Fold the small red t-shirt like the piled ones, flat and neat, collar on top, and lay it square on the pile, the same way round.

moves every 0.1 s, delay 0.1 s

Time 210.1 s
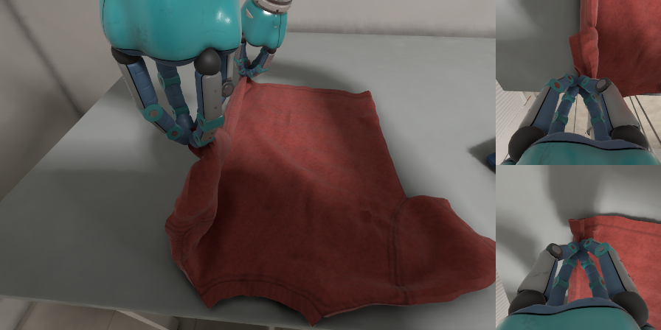C549 R499551357472592526557538427000t500494624i509500624m500504622r495500624e565477298 L486533291491600501578506563001t500508624i508500625m500494625r491500624e426449298 E500548

R499499499 L500498499e488529503
R501500498 L503499498e494527502
R506499498499499502500 L514501497501500501500e511518502
R511502497497499504500 L523506495501500502500e526512502
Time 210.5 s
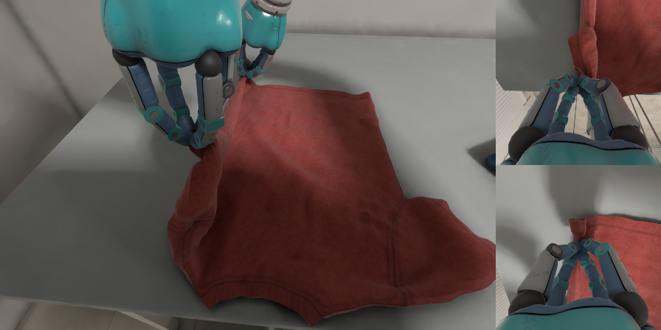C549 R499551357472592526557538427000t500494624i509500624m500504622r495500624e565477298 L487534290492600501578506562001t500508624i508500625m500494625r491500624e422461299 E500548

R513500499497499504500 L528505496501500503500e532505501
R512503497496499504500 L526507495e533506499
R510502497496499504500 L524508495501500502500
R510502498497499504500 L523510495501501502500
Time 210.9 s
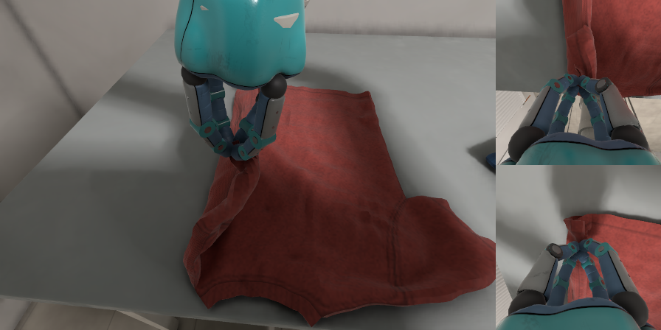C549 R504553356466592521556537426000t500494624i509500624m500504622r495500624e571479298 L497537289488599501578509563001t500508624i508500625m500494625r491500624e435465300 E500548

R510503498497499503500 L524511496500501502500
R509503499498500503500 L523512496500500501500
R508503499498500504500 L522514495501500501500
R508503498498499504500 L522516496501500501500
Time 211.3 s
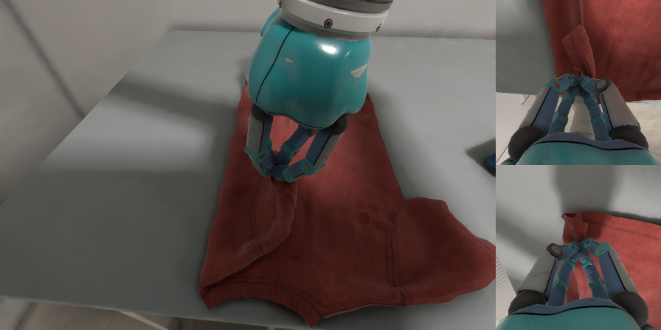C549 R508555355462591517555537425000t500494624i509500624m500504622r495500624e575482297 L507543287485599502578511562001t500508624i508500625m500494625r491500624e447469298 E500548

R508503498498499503500 L520516496500500501500
R507503499498499503500 L516515496500500501500
R505503499498500503500 L513514497
R504502499499500502500 L511514498
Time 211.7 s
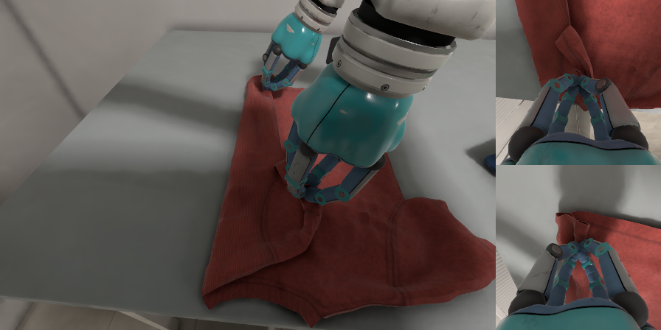C549 R511557355457589513554537424000t500494624i509500624m500504622r495500624e578485296 L515550286483599502577512562001t500508624i508500625m500494625r491500624e457474294 E500548

R503502498499500501500 L509514498
R502502499 L507512497
R501501499500500501500
R500499499 L501500499
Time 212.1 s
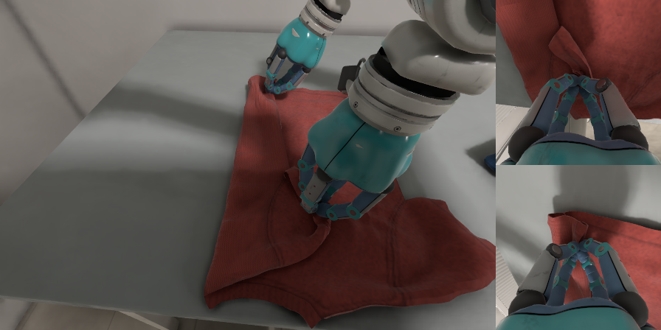C549 R513559355455588512553537424000t500494624i509500624m500504622r495500624e579487296 L520557285483599502577512562001t500508624i508500625m500494625r491500624e461479292 E500548

hold
hold
hold
hold
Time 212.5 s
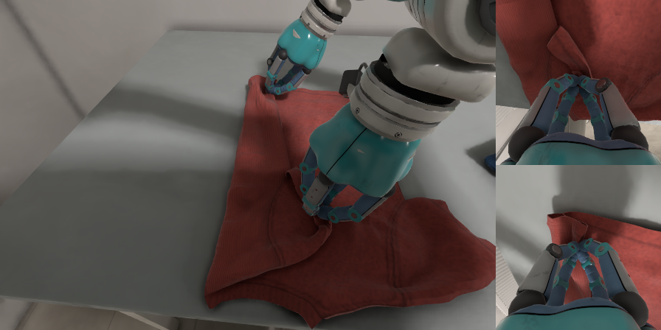C549 R513559355454588512553538424000t500494624i509500624m500504622r495500624e579487295 L520557285483599502577512562001t500508624i508500625m500494625r491500624e461479292 E500548

Re502503502 Le499506502
Le497514501
Le494516500
L499497500500500501500e497514498
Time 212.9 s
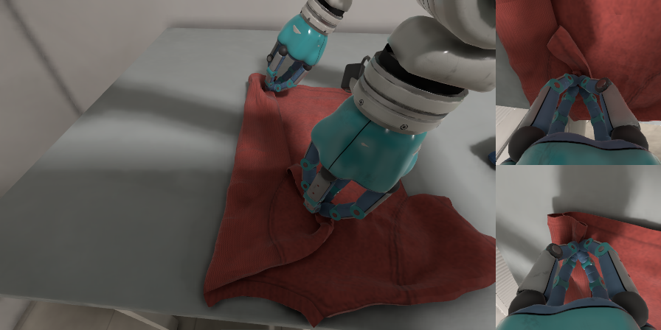C549 R513557355454588512553538424000t500494624i509500624m500504622r495500624e580486296 L520555285483599502577512562001t500508624i508500625m500494625r491500624e461480292 E500548

L496493500501500503500e498506499
L493488500501500504500e497495502
L490486501501500504500
L488487501501500505500
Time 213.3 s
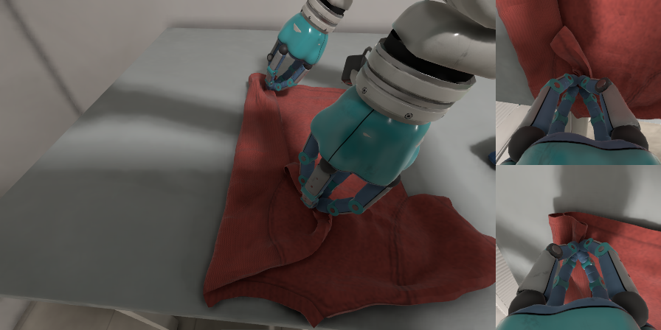C549 R513557355454588512553538424000t500494624i509500624m500504622r495500624e580486296 L518552285480598503577514562001t500508624i508500625m500494625r491500624e459482292 E500548

L485489500500500505500
L483490501500500505500
L482492501501500505500
L483494501501500505500
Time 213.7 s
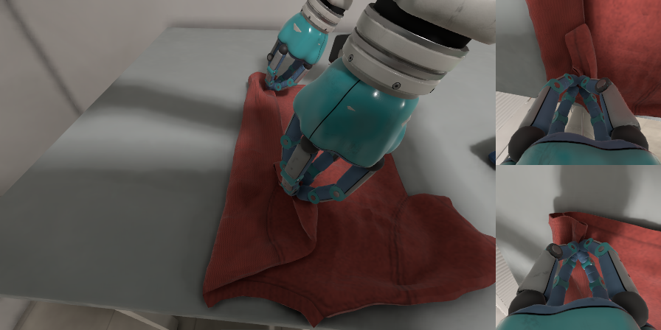C549 R513557355454588512553538424000t500494624i509500624m500504622r495500624e580486296 L513548286474597503576519562001t500508624i508500625m500494625r491500624e457478294 E500548

L486498501500500505500
L489501500500500504500
L492503500501500504500
L495505500501500505500
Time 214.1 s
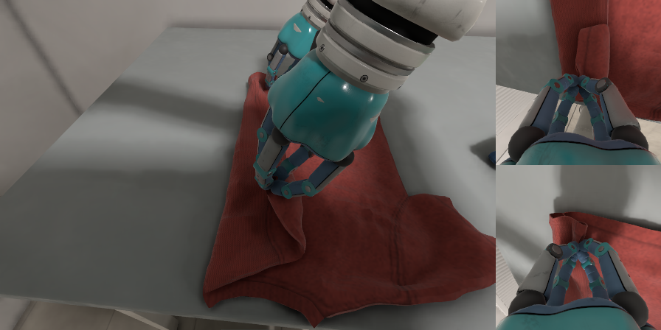C549 R513557355454588512553538424000t500494624i509500624m500504622r495500624e580486296 L505547287467594504575524562001t500508624i508500625m500494625r491500624e454477295 E500548

L499507499501500505500
L504510498501500504500
L508513498501500503500
L510513498500500503500
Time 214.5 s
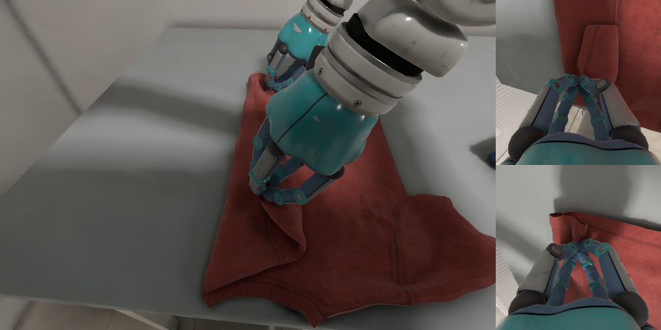C549 R513557355454588512553538424000t500494624i509500624m500504622r495500624e580486296 L504550287461592505573528563001t500508624i508500625m500494625r491500624e458479293 E500548

L507507498
L502501499
hold
hold
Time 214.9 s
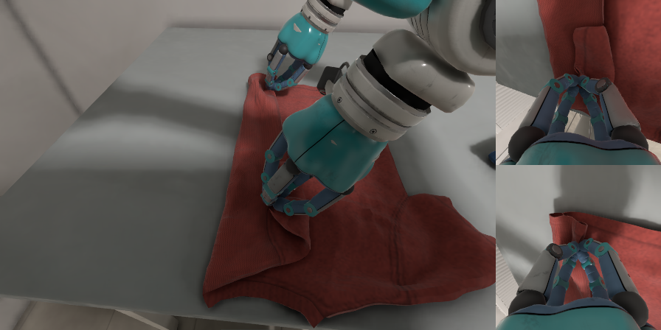C549 R513557355454588512553538424000t500494624i509500624m500504622r495500624e580486296 L507554287458591505572530563001t500508624i508500625m500494625r491500624e462482291 E500548

hold
R498497499501500499500 L496488500500500496500
R495495499502500498500 L492478501500500491500
R492493499502500498500 L490475502499500490500
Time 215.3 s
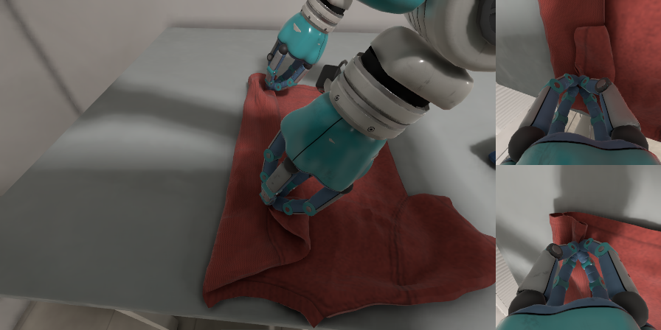C549 R512556355455588512553538424000t500494624i509500624m500504622r495500624e580485296 L507553287460592505573529563001t500508624i508500625m500494625r491500624e460480292 E500548

R493493499502501498500 L489476502498500490500
R493493500502501497500 L489477502499500490500
R492494500502501497500 L489478502499500490500
R491493500502501497500 L488478502499500492500
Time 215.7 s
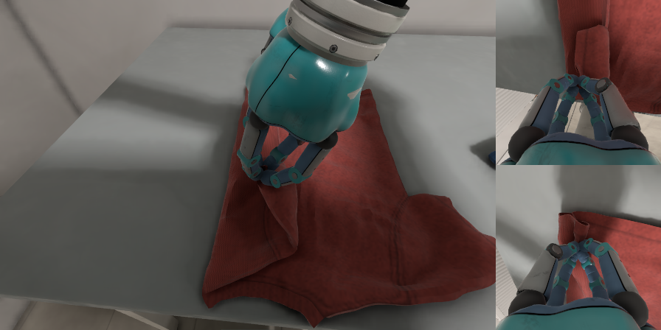C549 R509554355458589515554538425000t500494624i509500624m500504622r495500624e578483297 L502543288475597503576518562001t500508624i508500625m500494625r491500624e446474297 E500548

R490493499503501497500 L488478502499499494500
R489492499503501496500 L487477502499499494500
R489492500503501495500 L486479502499500494500
R490493500503501495500 L486484502499500494500
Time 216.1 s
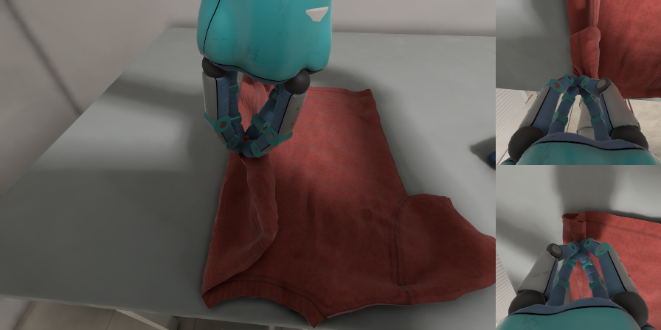C549 R505552355463591519554538425000t500494624i509500624m500504622r495500624e574479298 L497534289486599502577510562001t500508624i508500625m500494625r491500624e434470300 E500548

R491495500503501496500 L487489502499500495500
R493497500 L486496501
R494498500501500499500 L485502501
R496499500501500499500 L484507500500500501500
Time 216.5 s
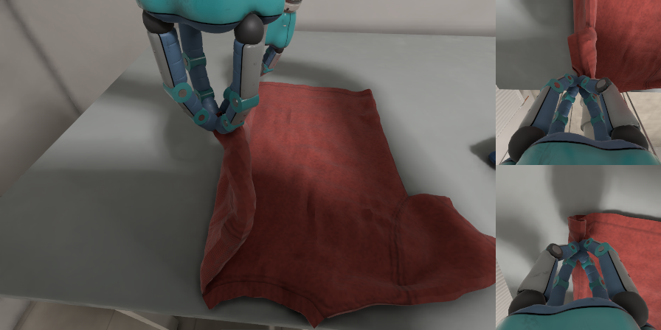C549 R501550356468592523556538426000t500494624i509500624m500504622r495500624e569477299 L492529290493600501578505562001t500508624i508500625m500494625r491500624e424468300 E500548

R496499500 L485509500501500502500
R496499499501500500500 L488511500
R498499499 L492511499500500502500
R501500499499500501500 L499510498500500504500
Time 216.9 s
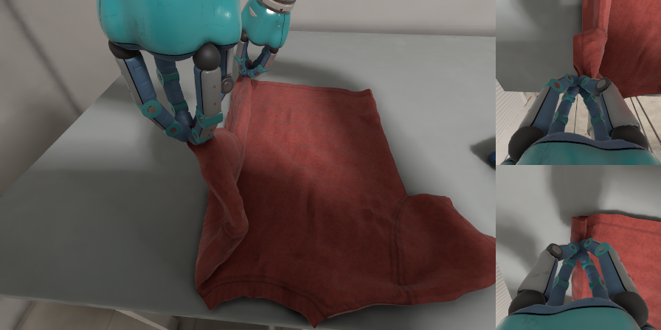C549 R500551356469592524556538426000t500494624i509500624m500504622r495500624e567477298 L486533291491600501578506562001t500508624i508500625m500494625r491500624e419470299 E500548

R504501499498499503500 L505509498501500506500
R508502499498499503500 L511508498501500506500
R509502499498499503500 L515508497501500506500
R509502498498499504500 L516509496501500506500
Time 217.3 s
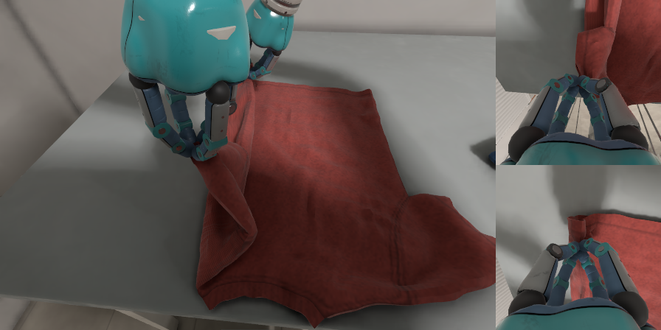C549 R501552356466592522556538426000t500494624i509500624m500504622r495500624e569478298 L487538290484599502577512562001t500508624i508500625m500494625r491500624e425472299 E500548

R510503498498500504500 L517510496501500506500
R509503498497500503500 L517511496501500505500
R508503499497499503500 L517512496501500503500
R508503499497499503500 L517512496501500502500
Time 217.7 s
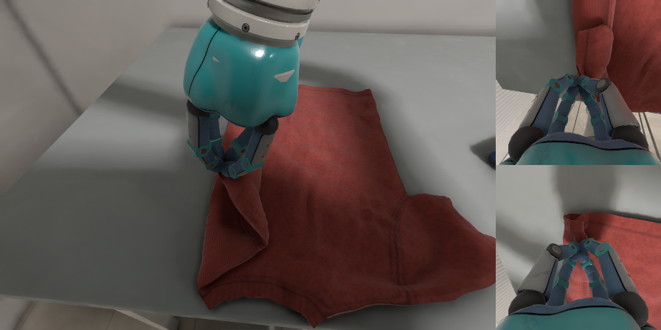C549 R505553355461590518554538425000t500494624i509500624m500504622r495500624e573481298 L494543289475597503576518563001t500508624i508500625m500494625r491500624e437475299 E500548

R509503498498499502500 L517513496501500503500
R509503498498499502500 L517513497501500503500
R507502498498499503500 L517512497500500503500
R506501499498500502500 L515510497
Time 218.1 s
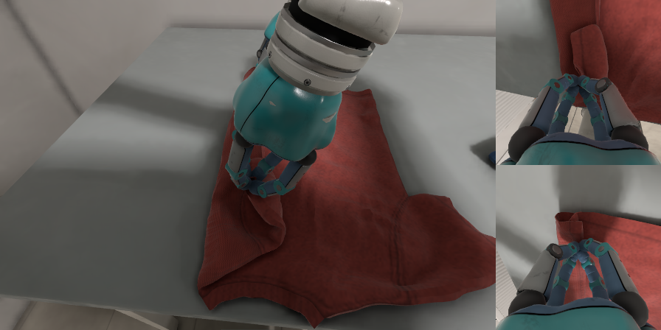C549 R508555355458589514554538425000t500494624i509500624m500504622r495500624e576484297 L501549288471596504575520563001t500508624i508500625m500494625r491500624e448479297 E500548

R506501499499500501500 L514508497
R505501499 L513507497
R504501498500500501500 L513507497
R504501498499500501500 L513506497
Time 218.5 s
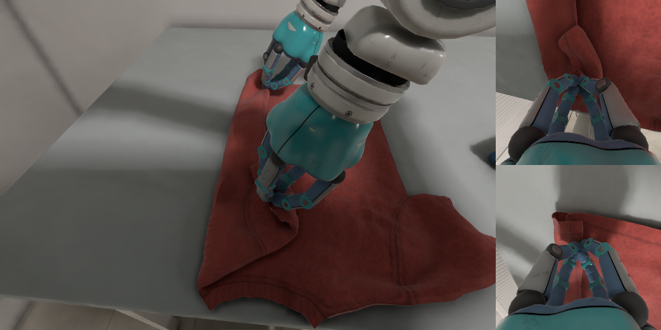C549 R511556355456589513553537424000t500494624i509500624m500504622r495500624e579485296 L507553287469595503575522563001t500508624i508500625m500494625r491500624e455482294 E500548

R504500499499500501500 L511504498
L507501498
R501499499
R500499499 L500499499
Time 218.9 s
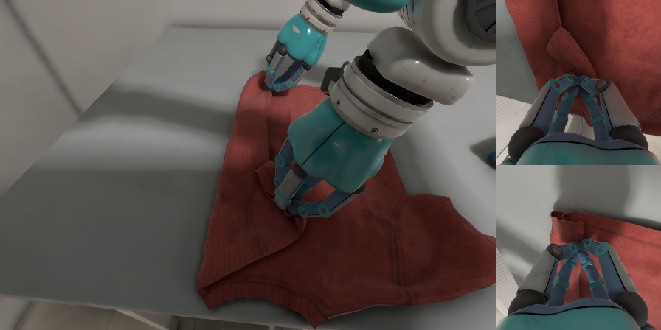C549 R512557354455588512553537424000t500494624i509500624m500504622r495500624e580486296 L512556286469595503575522563001t500508624i508500625m500494625r491500624e459483292 E500548

hold
L499497500
R498496499501500499500 L493488501500500498500
R496494499502500499500 L487478502500500496500
